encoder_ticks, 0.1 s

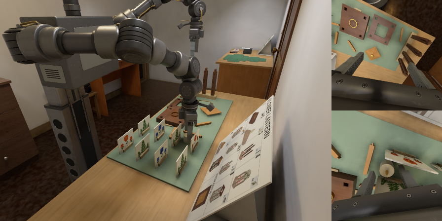R joints 95 -2 -126 68 -58 18 -36, 588 -56 855, 0 0 -100, 35 -94 0, 58. L joints 134 35 -130 98 -75 33 145, 528 335 1134, 0 0 -100, 0 100 0, 110. Torso joints 744. Base. Camera 704 -717 1312, -28 84 -46, 95 31 -1
3131,2020,618,2822,1387,2248,1635,58,3576,2448,574,3161,1198,2425,3694,110,744,0,0,2048

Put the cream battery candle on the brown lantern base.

3107,2015,609,2804,1400,2236,1628,58,3577,2448,575,3162,1198,2425,3695,110,745,0,0,2048
